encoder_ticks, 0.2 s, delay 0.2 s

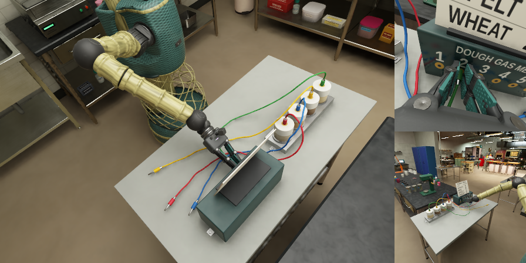R joints 146 49 5 99 24 25 115, 888 -618 71, 85 -25 -46, -27 -96 1, 14. Torso joints 479. Camera 1138 -1061 968, -41 45 -79, 85 51 -15
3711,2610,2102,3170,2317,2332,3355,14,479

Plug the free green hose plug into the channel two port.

3717,2611,2098,3176,2318,2335,3351,0,479
